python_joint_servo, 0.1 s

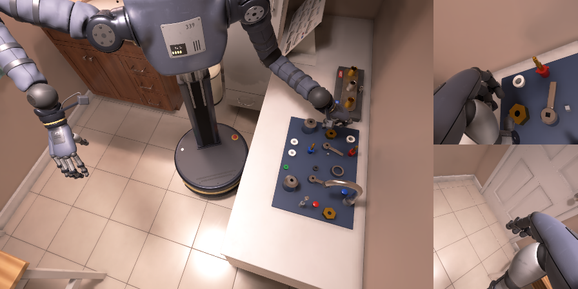R joints 22 122 -52 138 51 -23 61, 351 -409 323, 0 0 -100, 100 0 0, 96, tips 15 -12 123, 21 106 124, 4 106 125, -13 107 122, -28 104 102. L joints -15 20 22 110 -11 -86 65, 343 526 109, 1 3 -100, -17 -99 -3, 19, tips 17 -23 106, 17 -71 108, 6 -43 74, -10 -40 66, -21 -39 60. Torso joints 834. Base. Camera 800 0 1011, -49 3 -87, 21 97 -8
right.servo_j([0.390, 2.137, -0.908, 2.405, 0.895, -0.399, 1.069])
right.gripper.move(0.096)
right.move_thumb(0.015, -0.012, 0.123)
right.move_index(0.021, 0.106, 0.124)
right.move_middle(0.004, 0.106, 0.125)
right.move_ring(-0.013, 0.107, 0.122)
right.move_little(-0.028, 0.104, 0.102)
left.servo_j([-0.253, 0.349, 0.388, 1.924, -0.189, -1.501, 1.134])
left.gripper.move(0.019)
left.move_thumb(0.017, -0.023, 0.106)
left.move_index(0.017, -0.071, 0.108)
left.move_middle(0.006, -0.043, 0.074)
left.move_ring(-0.010, -0.040, 0.066)
left.move_little(-0.021, -0.039, 0.060)
torso.move(0.834)
base.move(0.000, 0.000, 0.000)

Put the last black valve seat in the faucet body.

left.servo_j([-0.154, 0.351, 0.271, 1.894, -0.209, -1.535, 1.127])
left.move_index(0.017, -0.071, 0.107)
left.move_middle(0.006, -0.043, 0.073)
left.move_ring(-0.010, -0.041, 0.066)
left.move_little(-0.021, -0.040, 0.059)
